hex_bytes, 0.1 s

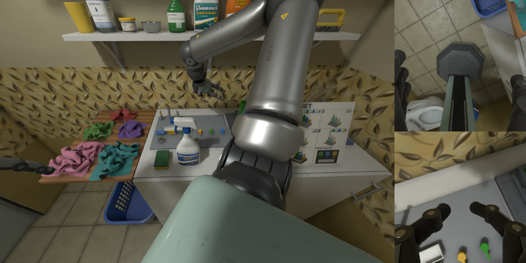R 44 351 690, 21 77 60, 96 -6 -25, 24, tips 0 -22 144, 23 102 129, 0 20 146, -23 102 129. L -391 275 101, 0 100 0, 49 0 87, 126, tips 0 76 145, 23 -74 147, 0 -74 147, -23 -74 147. Base. Head -61 42. Camera 1407, 0 68 74, 100 0 0

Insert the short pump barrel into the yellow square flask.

7F96D47DD8A381A760CF0800800800800800800800800800800800800800800800800800800000800800800800800800800800800800800800800800800800800
